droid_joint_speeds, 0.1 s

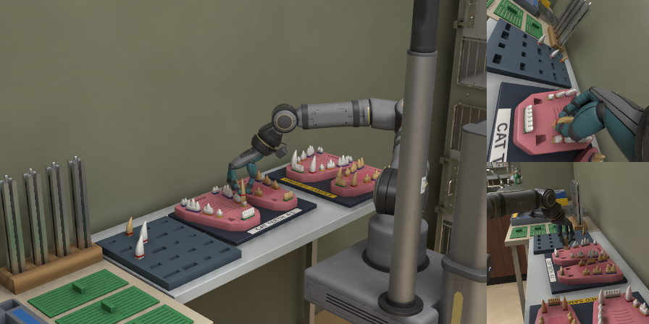R joints 69 68 94 112 -66 48 -3, 491 63 896, 0 0 -100, 70 71 0, 8, tips 12 26 104, 18 46 105, 3 47 105. Torso joints 474. Base. Camera -744 1271 1605, 67 -66 -34, -70 -71 0

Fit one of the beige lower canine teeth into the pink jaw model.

[0.06, 0.42, 0.14, -0.65, 0.44, 0.87, -1.58, 1.00, 0.000, 0.000, 0.000, 0.000, 0.000, 0.000, 0.000, 0.000, 0.000, 0.000, 0.000, 0.000, 0.00]
